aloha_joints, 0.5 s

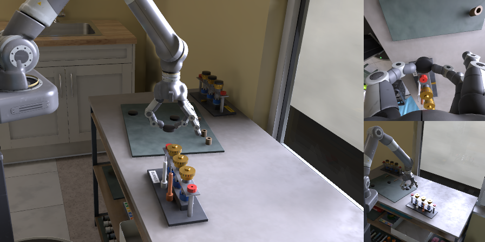R joints -1 35 -38 115 22 47 -36, 484 -248 147, 2 -1 -100, 82 -57 2, 35, tips 0 -32 158, 30 99 175, 0 27 161, -30 99 174. Torso joints 816. Base. Camera -284 -1272 759, 57 71 -42, 80 -60 6
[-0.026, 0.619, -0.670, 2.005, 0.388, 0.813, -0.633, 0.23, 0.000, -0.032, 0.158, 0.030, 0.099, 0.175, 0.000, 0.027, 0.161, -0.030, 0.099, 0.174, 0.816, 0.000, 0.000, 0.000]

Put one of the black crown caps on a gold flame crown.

[0.197, 0.622, -0.706, 1.908, 0.317, 0.931, -0.854, 0.13, 0.000, -0.026, 0.156, 0.030, 0.094, 0.176, 0.000, 0.018, 0.157, -0.030, 0.094, 0.176, 0.816, 0.000, 0.000, 0.000]
